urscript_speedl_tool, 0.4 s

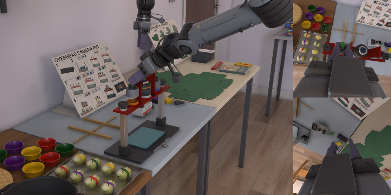R -25 417 1808, -10 99 -6, -22 4 97, 42. L -41 414 1270, -64 67 37, 49 0 87, 19. Base. Camera 1480, 0 35 93, 100 0 0

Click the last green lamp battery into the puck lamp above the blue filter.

speedl(in_tool([-0.049, -0.065, 0.176, 0.09, -0.65, 1.18]), a=5) # right
rq_move(141) # right
speedl(in_tool([-0.010, -0.056, -0.123, -0.13, -0.11, 0.10]), a=5) # left
rq_move(170) # left
set_base([0.000, 0.000, 0.000])
